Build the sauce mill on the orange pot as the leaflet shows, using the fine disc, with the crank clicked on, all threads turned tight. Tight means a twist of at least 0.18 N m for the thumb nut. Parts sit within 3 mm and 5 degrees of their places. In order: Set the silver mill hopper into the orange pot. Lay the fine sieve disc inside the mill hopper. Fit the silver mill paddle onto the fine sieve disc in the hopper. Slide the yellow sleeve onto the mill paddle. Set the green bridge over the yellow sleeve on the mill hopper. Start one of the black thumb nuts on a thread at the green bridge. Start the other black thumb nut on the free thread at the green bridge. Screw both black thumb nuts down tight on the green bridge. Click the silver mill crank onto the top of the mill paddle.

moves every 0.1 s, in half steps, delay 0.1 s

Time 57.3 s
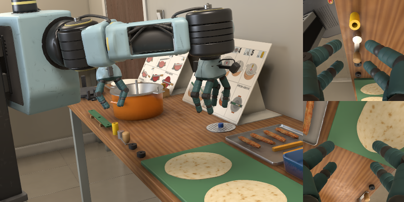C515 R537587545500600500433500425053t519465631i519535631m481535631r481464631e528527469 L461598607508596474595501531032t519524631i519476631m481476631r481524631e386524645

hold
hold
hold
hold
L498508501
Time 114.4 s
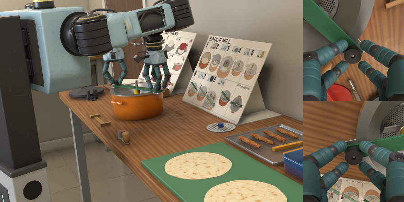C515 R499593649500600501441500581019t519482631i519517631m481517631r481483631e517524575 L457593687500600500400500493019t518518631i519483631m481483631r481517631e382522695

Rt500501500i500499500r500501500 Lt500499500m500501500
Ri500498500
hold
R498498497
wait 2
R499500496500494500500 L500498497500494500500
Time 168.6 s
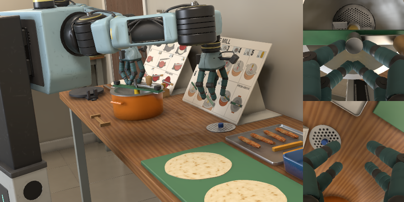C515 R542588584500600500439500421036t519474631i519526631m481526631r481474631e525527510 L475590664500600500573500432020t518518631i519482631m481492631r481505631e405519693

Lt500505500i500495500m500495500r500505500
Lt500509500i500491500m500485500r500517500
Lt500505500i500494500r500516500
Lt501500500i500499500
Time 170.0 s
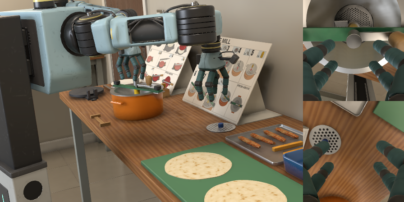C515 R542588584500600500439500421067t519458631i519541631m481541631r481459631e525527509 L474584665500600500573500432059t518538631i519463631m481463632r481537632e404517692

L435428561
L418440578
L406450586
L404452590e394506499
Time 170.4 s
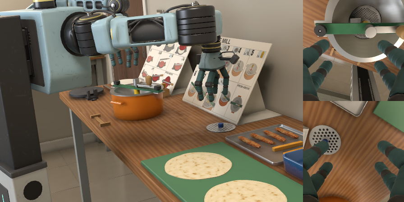C515 R542588584500600500439500421069t519457631i519542631m481542631r481458631e525527509 L466572673501600500573500432068t518542631i519458631m481458631r481542631e392515694

L411458582
L421464573
L439474553
L458482537
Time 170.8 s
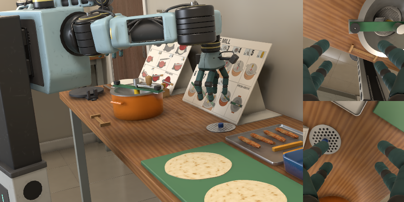C515 R542588584500600500439500421069t519457631i519542631m481542631r481458631e525527510 L451564688501600500573499432068t518542631i519458631m481457631r481542631e373517693

L475490520
hold
hold
hold
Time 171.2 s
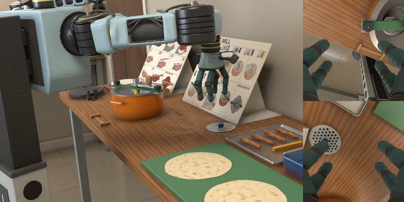C515 R542588584500600500439500421069t519457631i519542631m481542631r481458631e525527510 L447562691500600500573500432068t518542631i519458631m481457631r481542631e371518693

L499498498
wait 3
R500500497
L499500498
hold
hold
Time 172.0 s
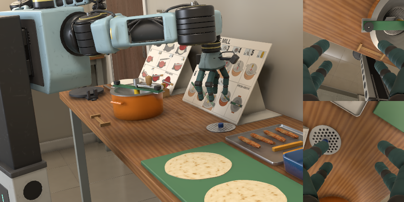C515 R542588584500600500439500421069t519457631i519542631m481542631r481458631e525527510 L447562691500600500573500432068t518542631i519458631m481457631r481542631e371518693

hold
L499498498
hold
hold
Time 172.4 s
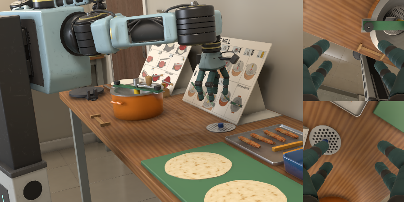C515 R542589584500600500439500421069t519457631i519542631m481542631r481458631e525527509 L447562691500600500573500432068t518542631i519458631m481457631r481542631e371518693

hold
hold
hold
hold
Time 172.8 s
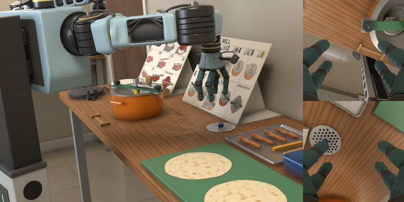C515 R543589584500600500439500421069t519457631i519542631m481542631r481458631e525527509 L447562691500600500573500432068t518542631i519458631m481457631r481542631e371518693

done
